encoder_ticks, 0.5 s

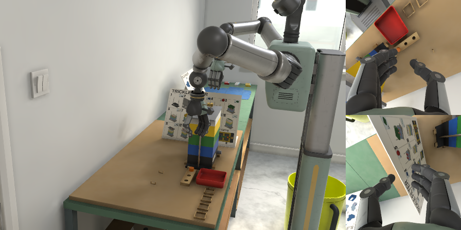R joints 144 62 -133 128 -82 21 75, 406 -335 330, 0 0 -100, 28 96 0, 37, tips 0 -28 145, 23 26 146, 0 26 146, -23 25 146. L joints 119 47 -123 133 -69 8 42, 396 221 233, -1 1 -100, 64 77 0, 28, tips 0 24 145, 23 -22 146, 0 -22 147, -23 -22 146. Torso joints 774. Base. Camera 105 1603 739, 26 -92 -29, -96 -29 4
3685,2758,536,3508,1120,2291,2896,37,0,-28,145,23,26,146,0,26,146,-23,25,146,3406,2580,649,3558,1259,2135,2522,28,0,24,145,23,-22,146,0,-22,147,-23,-22,146,774,0,0,2048

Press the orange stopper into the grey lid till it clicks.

3686,2759,536,3509,1119,2291,2896,36,0,-28,145,23,26,146,0,27,146,-23,25,146,3203,2506,638,3450,1332,1971,2719,28,0,24,144,23,-21,147,0,-22,147,-23,-22,146,774,0,0,2048
